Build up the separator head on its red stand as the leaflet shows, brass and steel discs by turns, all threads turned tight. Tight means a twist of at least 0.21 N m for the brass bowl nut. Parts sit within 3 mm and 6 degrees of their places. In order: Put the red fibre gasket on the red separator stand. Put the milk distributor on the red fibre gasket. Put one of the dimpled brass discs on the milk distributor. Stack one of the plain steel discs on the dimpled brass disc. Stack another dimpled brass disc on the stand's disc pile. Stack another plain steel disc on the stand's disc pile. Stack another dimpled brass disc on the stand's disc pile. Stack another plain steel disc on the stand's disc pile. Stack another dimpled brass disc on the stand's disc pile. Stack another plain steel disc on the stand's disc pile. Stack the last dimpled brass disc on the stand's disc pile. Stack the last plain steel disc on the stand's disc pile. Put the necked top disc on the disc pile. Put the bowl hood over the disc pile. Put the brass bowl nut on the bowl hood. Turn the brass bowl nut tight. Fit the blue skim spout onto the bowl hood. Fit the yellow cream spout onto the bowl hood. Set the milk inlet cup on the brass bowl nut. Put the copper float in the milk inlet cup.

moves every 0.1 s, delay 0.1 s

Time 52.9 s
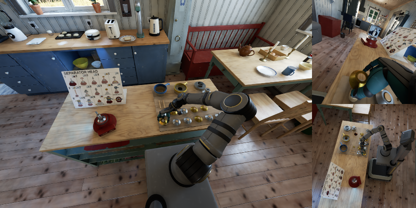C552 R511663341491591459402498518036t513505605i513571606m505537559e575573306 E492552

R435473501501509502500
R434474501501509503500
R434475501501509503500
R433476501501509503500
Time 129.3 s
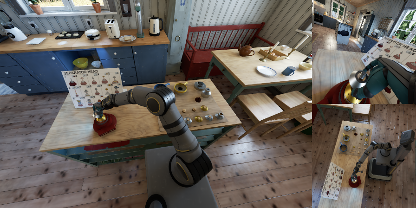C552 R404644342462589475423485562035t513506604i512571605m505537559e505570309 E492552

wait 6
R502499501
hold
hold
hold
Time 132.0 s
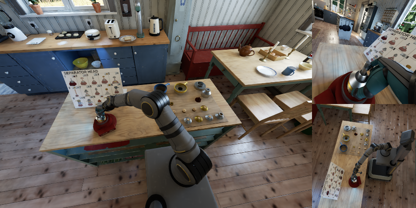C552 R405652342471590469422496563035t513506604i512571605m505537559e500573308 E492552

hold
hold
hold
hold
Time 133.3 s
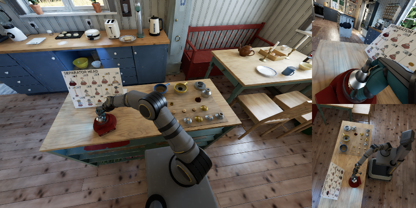C552 R405654342473591468422499563043t513501604i512577605m505536560e498574307 E492552

Rm500500502
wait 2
R501496501
R501488501
R506482501e502488492
R513479501e508483492
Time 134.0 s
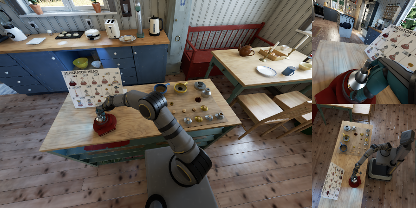C552 R405652342473591468422499563044t513500604i512578605m505536562e498574307 E492552

R526481501500501500500
R541484502
R556488503
R566491505500501500500
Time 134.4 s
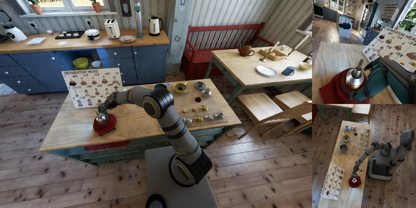C552 R413647343472591469423498564044t513500604i512578605m505536562e503567305 E492552

R570495504
R572498504
R572501504499501500500
R573502504
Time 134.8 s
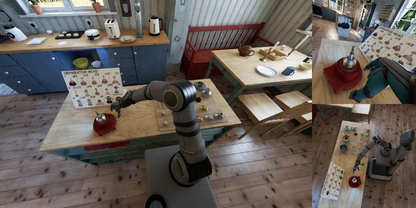C552 R435645344472591469424498564044t513500604i512578605m505536562e520559306 E492552

R573503504
R573504504
R573505504500501499500
R572506504
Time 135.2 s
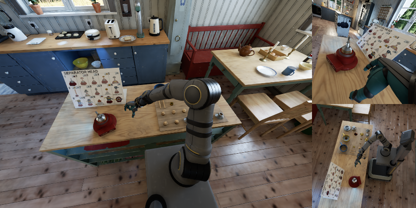C552 R458646346471591469424498565044t513501604i512578605m505536562e536555305 E492552

R572506504
R572507505499501500500
R573507505e522495486
R572508505499501500500
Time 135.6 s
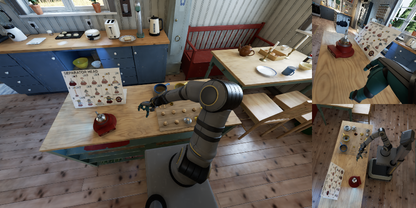C552 R481648347471591470425498566044t513501604i512578605m505536562e547553300 E492552

R572508504500501500500
R571508504
R572508504500501500500
R571508504
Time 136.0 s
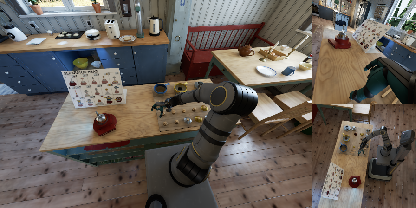C553 R503655349471591470426498567044t513501604i512578605m505536562e552557297 E492552

R571509504499501499500
R571509504499501499500
R571510504
R572510505500501500500
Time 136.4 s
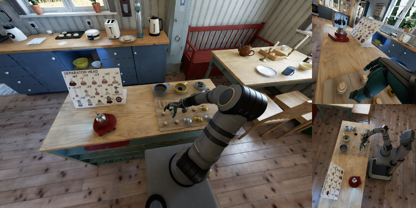C553 R526658351470591470427499568044t513501604i512578605m505536562e559559296 E492552

R571510504500501500500
R571510504
R571510504500501499500
R570510504
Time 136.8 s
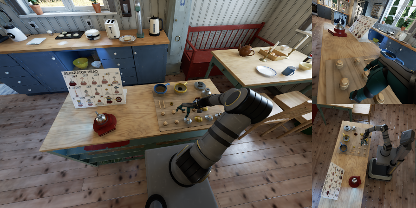C553 R549661352470591471427498569044t513501604i512578605m505536562e567564297 E492552

R570511505500502499500
R570511504
R567510504
R559509503500501500500
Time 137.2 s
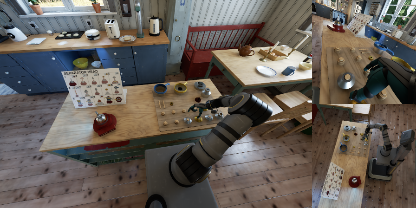C553 R571664354470591471429498570044t513501604i512578605m505536562e576572299 E492552

R544507503
R526505501
R511502501
hold
